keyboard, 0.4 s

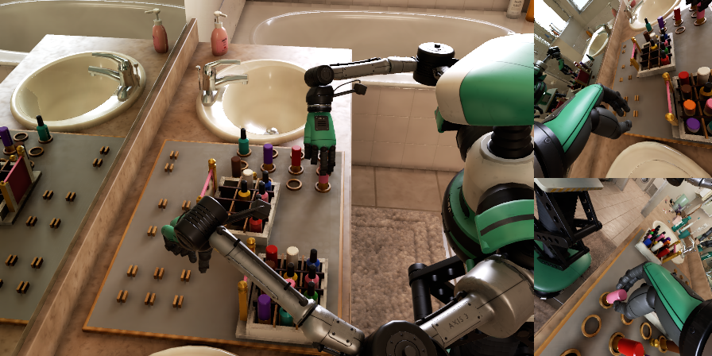R 140 885 1120, 0 100 0, 3 0 -100, 22, tips 15 27 125, 24 62 126, 7 65 125, -10 40 66, -21 39 60. L -125 768 696, 0 100 1, 39 1 -92, 14, tips 15 -32 124, 24 -61 125, 6 -61 126, -10 -40 66, -21 -40 59. Base. Camera 972, 0 64 77, 100 1 0

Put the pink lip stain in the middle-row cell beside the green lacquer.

R> x18 thumb 1 14 -3 index -1 -3 -2 middle -1 -6 -2 ring 0 0 -2 little 0 0 -3 L> x1
